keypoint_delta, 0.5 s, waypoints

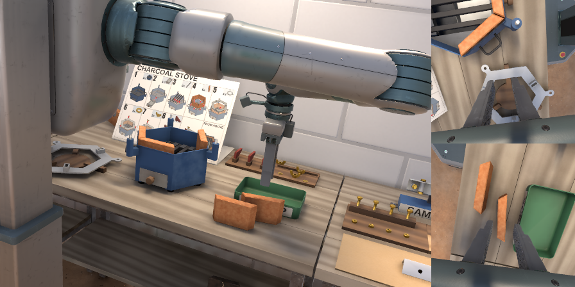R 184 462 1024, 0 100 0, 29 0 96, 39. L -278 400 1234, -2 100 1, -38 0 -93, 32. Base. Camera 589, 4 35 94, 99 -11 0

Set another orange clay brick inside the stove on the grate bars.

R500506498506500498494500501 L479502509504501498504501498 B500500500
